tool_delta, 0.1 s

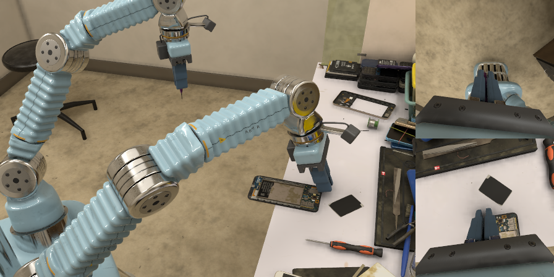R 204 672 680, 32 94 -10, -33 1 -94, 8. L -104 578 966, 0 100 0, 27 0 -96, 7. Camera 695, -4 62 78, 100 6 0

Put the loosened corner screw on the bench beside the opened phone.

R500500502500500500501 L500500500500500500493
